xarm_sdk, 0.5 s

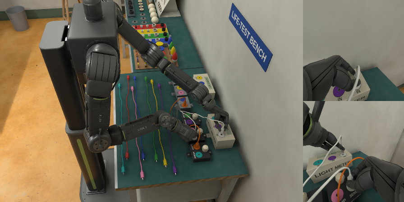R 449 -170 69, 51 40 -76, 62 -79 0, 4, tips 14 27 104, 14 49 106, 6 38 53, -9 36 47, -18 35 43. L 573 -192 108, 0 -66 -76, -100 0 0, 3, tips 14 -28 104, 14 -49 106, 6 -38 52, -8 -36 47, -18 -35 43. Base. Camera 157 -894 1050, 8 70 -71, 99 -12 0
right.set_servo_cartesian([449.3, -169.8, 68.7, 179.9, -40.8, 38.1])
right.set_gripper_position(40)
right.move_thumb(14.0, 27.0, 104.1)
right.move_index(13.7, 48.8, 105.8)
right.move_middle(5.7, 38.0, 52.7)
right.move_ring(-8.8, 36.0, 46.9)
right.move_little(-18.4, 35.4, 42.7)
left.set_servo_cartesian([573.1, -192.1, 107.9, 179.7, -40.9, -90.0])
left.set_gripper_position(36)
left.move_thumb(14.2, -27.6, 103.9)
left.move_index(13.8, -49.1, 105.7)
left.move_middle(5.7, -38.0, 52.2)
left.move_ring(-8.2, -35.7, 47.4)
left.move_little(-18.3, -34.7, 43.1)
base.move(0.0, 0.0, 0.0)

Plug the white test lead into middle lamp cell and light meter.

right.set_servo_cartesian([449.5, -172.5, 58.3, 179.9, -40.8, 38.1])
right.set_gripper_position(0)
right.move_thumb(15.2, 38.3, 100.3)
right.move_index(15.3, 37.7, 102.5)
right.move_ring(-9.0, 36.2, 46.9)
right.move_little(-18.1, 35.4, 42.6)
left.set_servo_cartesian([575.6, -192.4, 96.5, 179.7, -40.9, -89.9])
left.set_gripper_position(0)
left.move_thumb(15.2, -38.6, 100.2)
left.move_index(15.3, -38.0, 101.7)
left.move_ring(-8.3, -35.9, 47.1)
left.move_little(-18.0, -34.7, 43.1)
